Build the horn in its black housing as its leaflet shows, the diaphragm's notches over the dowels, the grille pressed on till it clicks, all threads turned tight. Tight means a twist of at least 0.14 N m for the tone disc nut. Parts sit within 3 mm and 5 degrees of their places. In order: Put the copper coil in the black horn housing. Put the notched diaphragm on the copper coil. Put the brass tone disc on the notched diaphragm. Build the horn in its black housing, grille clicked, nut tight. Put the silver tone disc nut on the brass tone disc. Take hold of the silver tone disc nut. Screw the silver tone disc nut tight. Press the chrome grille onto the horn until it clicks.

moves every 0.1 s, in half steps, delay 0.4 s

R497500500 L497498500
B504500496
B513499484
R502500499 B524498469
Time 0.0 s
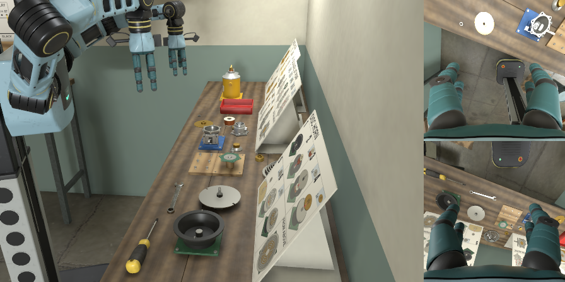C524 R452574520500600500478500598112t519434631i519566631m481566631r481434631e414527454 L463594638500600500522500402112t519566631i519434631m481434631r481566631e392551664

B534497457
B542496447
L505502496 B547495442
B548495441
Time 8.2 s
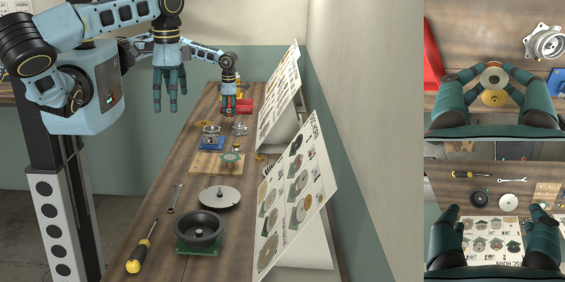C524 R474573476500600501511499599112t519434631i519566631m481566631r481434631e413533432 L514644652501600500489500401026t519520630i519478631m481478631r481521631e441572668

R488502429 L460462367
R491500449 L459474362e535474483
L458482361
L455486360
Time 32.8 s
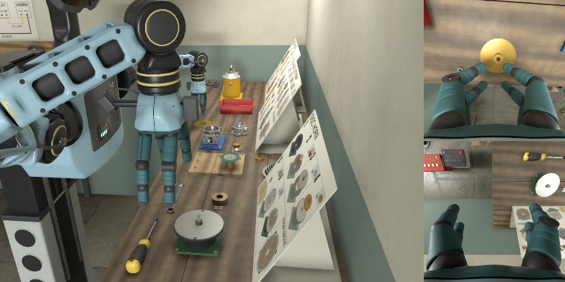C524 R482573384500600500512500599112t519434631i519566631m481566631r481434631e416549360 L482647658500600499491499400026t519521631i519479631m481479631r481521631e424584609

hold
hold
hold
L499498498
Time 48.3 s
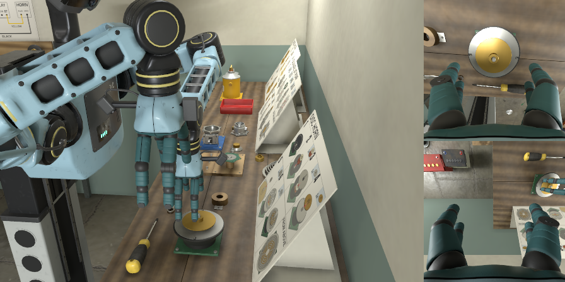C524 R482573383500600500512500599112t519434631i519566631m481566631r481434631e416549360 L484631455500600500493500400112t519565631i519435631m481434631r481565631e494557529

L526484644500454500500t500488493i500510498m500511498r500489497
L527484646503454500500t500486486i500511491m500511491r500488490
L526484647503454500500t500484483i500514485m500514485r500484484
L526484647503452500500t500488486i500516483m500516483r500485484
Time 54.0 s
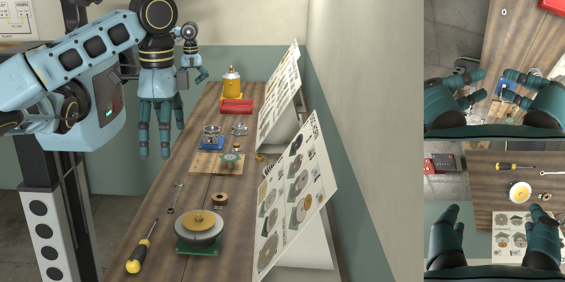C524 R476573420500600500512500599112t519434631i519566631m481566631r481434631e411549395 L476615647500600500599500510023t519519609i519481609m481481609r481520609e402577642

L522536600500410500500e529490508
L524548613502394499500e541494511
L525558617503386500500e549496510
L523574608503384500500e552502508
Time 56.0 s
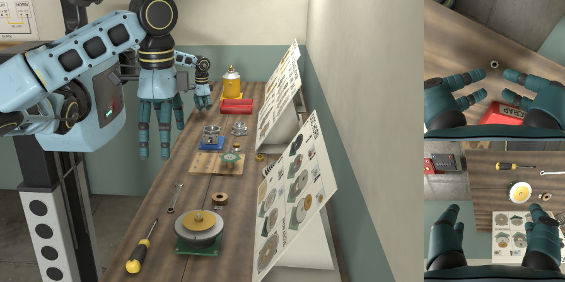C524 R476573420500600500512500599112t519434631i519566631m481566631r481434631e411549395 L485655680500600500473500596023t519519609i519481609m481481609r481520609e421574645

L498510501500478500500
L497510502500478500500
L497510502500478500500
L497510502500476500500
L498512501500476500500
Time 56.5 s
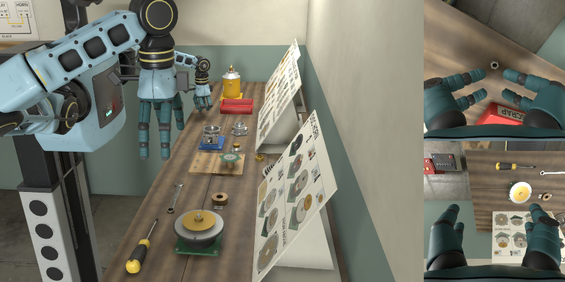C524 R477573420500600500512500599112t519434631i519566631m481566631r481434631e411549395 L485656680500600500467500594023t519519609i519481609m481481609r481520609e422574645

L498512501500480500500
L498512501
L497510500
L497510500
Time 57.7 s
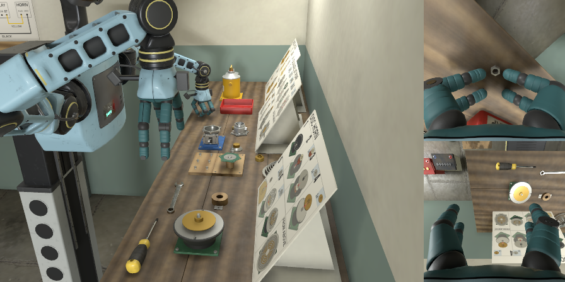C524 R476573420500600500512500599112t519434631i519566631m481566631r481434631e411549395 L485662681499600500449500586023t519519609i519481609m481481609r481520609e425575645

hold
Lm500499501
hold
hold
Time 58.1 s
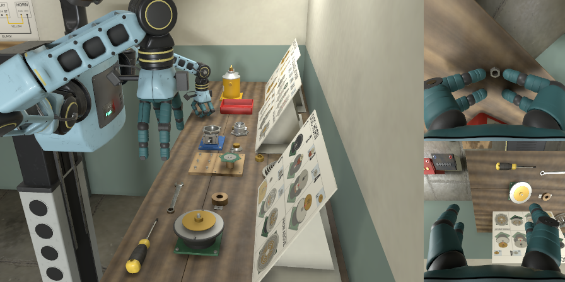C524 R476573419500600500512500599112t519434631i519566631m481566631r481434631e411549395 L485663681499600500449500586022t519519609i519481609m481481608r481520609e426575645

hold
Lt500495500i500505500m500504500r500495500
L497496500m500505500
Lt500495500i500505500m500505500r500495500
Lt500495500i500505500m500505500r500495500
Lt500495500i500505500m500505500r500495500
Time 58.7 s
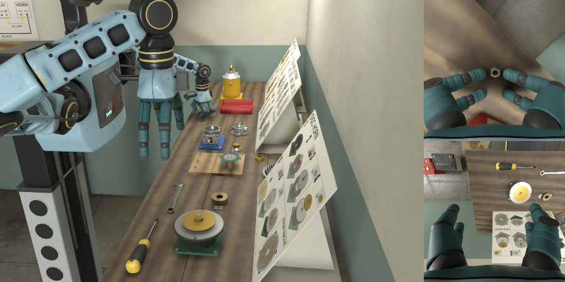C524 R476573420500600500512500599112t519434631i519566631m481566631r481434631e411549395 L485663681499600500449500586023t519520609i519481609m481481609r481520609e426575645

L499498498t500495500i500505500m500505500r500495500
Lt500501500i500499500m500505500r500495500
Lt500501499m500505500r500495500
Lm500505500r500495500
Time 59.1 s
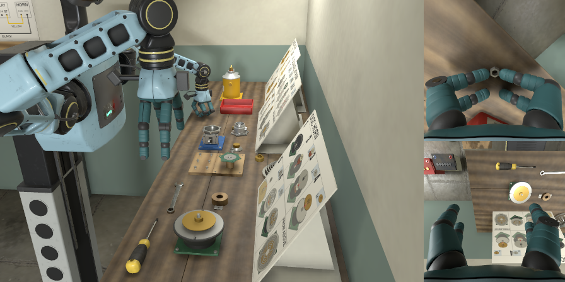C524 R476573420500600500512500599112t519434631i519566631m481566631r481434631e411549395 L484663681499600500449500586011t519513609i519486609m481486609r481514609e425575645

Lt500499500i500501500m500500499r500500499
Lt500497499i500504498m500501498r500499498
Li500505497m500502497r500498497
Lm500503498r500497498
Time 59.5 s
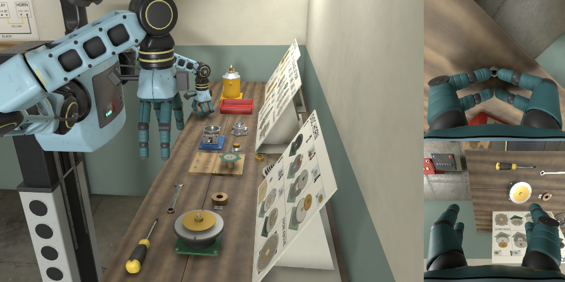C524 R476573419500600500512500599112t519434631i519566631m481566631r481434631e411549395 L484662681499600500449500586009t519512609i519487609m481492609r481508609e425575645

Lt500498499
Li500503499
L497496500
L497494500
L497492500
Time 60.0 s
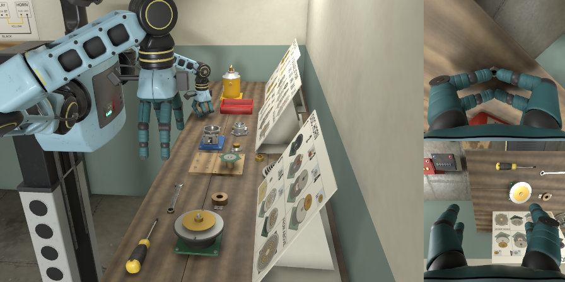C524 R476573419500600500512500599112t519434631i519566631m481566631r481434631e411549395 L484662681499600500449500586004t519510608i519490607m481494607r481507607e425575645

L499486498t500498499
L499482498
hold
hold
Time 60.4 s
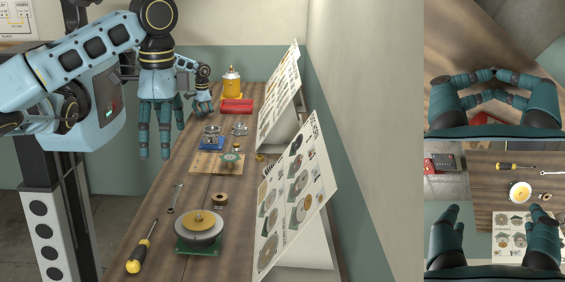C524 R477573420500600500512500599112t519434631i519566631m481566631r481434631e411549395 L484662681499600500449500586004t519510608i519490608m481494608r481507608e425575645

hold
hold
L497480500
L497462500
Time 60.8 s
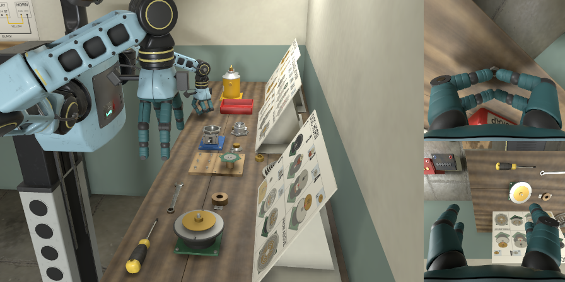C524 R476573420500600500512500599112t519434631i519566631m481566631r481434631e411549395 L484660681499600500449500586003t519510608i519490608m481494608r481507608e424574645

L497436500500502500500
L498416497500508500500
L501394484500514500500
L501380466500520500500
L504386436500524500500e458496497
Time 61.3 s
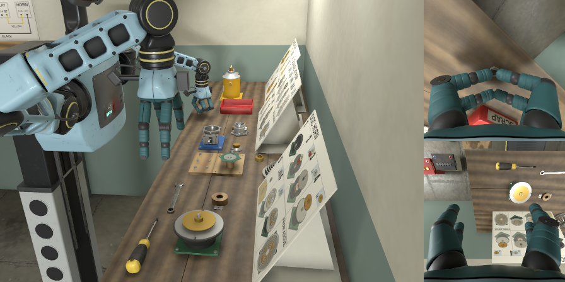C524 R477573420500600500512500599112t519434631i519566631m481566631r481434631e411549395 L484658681499600500449500586003t519510608i519490608m481494608r481507608e423574645

L506402407500526500500
L509430381500528500500
L511454365498528501500
L512472356498528501500
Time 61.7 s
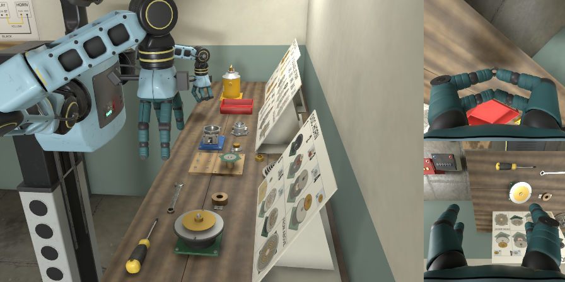C524 R476573420500600500512500599112t519434631i519566631m481566631r481434631e411549395 L485643679500600500454500589003t519510608i519490608m481494608r481507608e418572645

L513482351498528501500e498504501
L512488349498528501500
L512490349497528500500
L512490349496528501500
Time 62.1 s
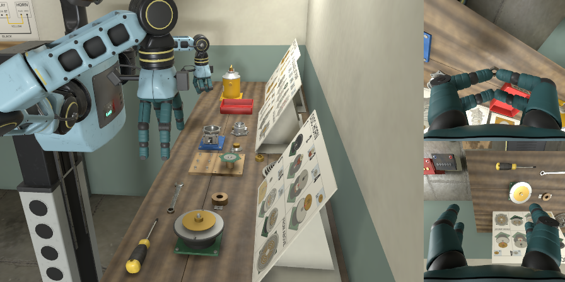C524 R476573419500600500512500599112t519434631i519566631m481566631r481434631e411549395 L487630662500600501468499595003t519510608i519490608m481494608r481507608e412571645

L512490349496528501500
L512490349497528502500
L512490349498528501500
L512490349498528501500
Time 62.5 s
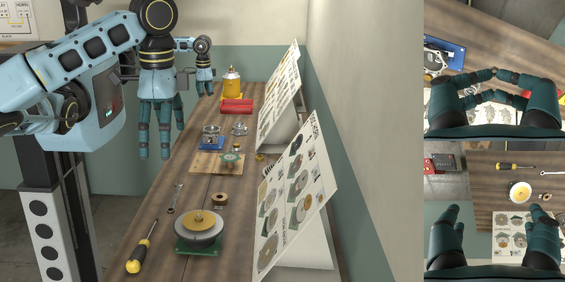C524 R476573419500600500512500599112t519434631i519566631m481566631r481434631e411549395 L489627639500600502482498598003t519510608i519490608m481494608r481507608e413572645

L510492350497528500500
L509492349497528500500
L506492348497528500500
L504490348497528500500
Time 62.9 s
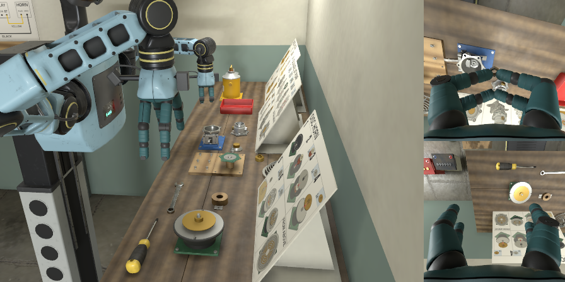C524 R476573419500600500512500599112t519434631i519566631m481566631r481434631e411549395 L492626615500600501498499600003t519510608i519490608m481494608r481507608e422571645

Re500500500 L499490349497528500500e628500454
L492490349497528500500
L488490350498528501500
L482490349498528501500
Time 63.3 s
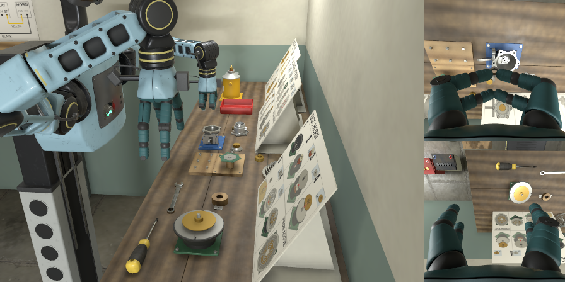C524 R476573419500600500512500599112t519434631i519566631m481566631r481434631e411549395 L494624592500600501513499599003t519510608i519490608m481494608r481507608e438572644

L478490350498528501500
L475490350497528500500
L473490351497528500500e599492380
L472490352497528500500e589492370
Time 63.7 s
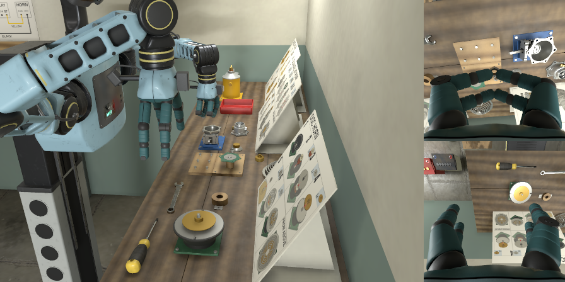C524 R476573419500600500512500599112t519434631i519566631m481566631r481434631e411549395 L494623568500600501527499596003t519510608i519490608m481494608r481507608e459573635

L472490352497528500500e576486363
L470492351497528500500e564490357
L470492351498528501500
L470490351497528500500
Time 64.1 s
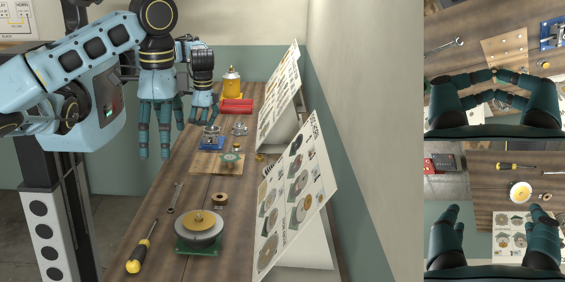C524 R477573419500600500512500599112t519434631i519566631m481566631r481434631e411549395 L491621544500600501542499591003t519510608i519490608m481494608r481507608e477572618

L471490355497528500500
L472492370497526500500
L476492387497522500500
L481494416497516500500
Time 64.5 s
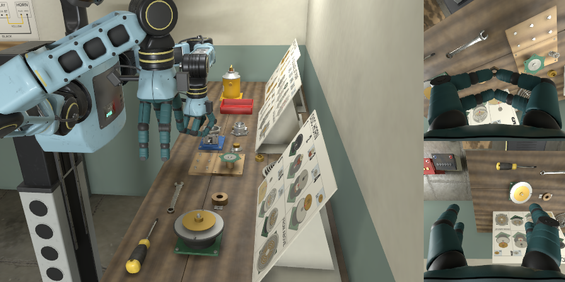C524 R476573419500600500512500599112t519434631i519566631m481566631r481434631e411549395 L487620521500600501555499584003t519510608i519490608m481494608r481507608e489570596

L486496440497512500500
L491498466
hold
hold
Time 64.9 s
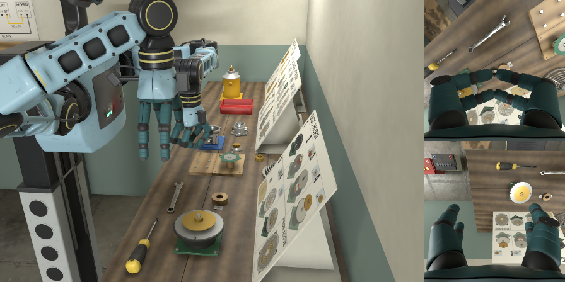C524 R476573419500600500512500599112t519434631i519566631m481566631r481434631e411549395 L483618499500600502566499575003t519510608i519490608m481494608r481507608e491569574

hold
hold
hold
hold
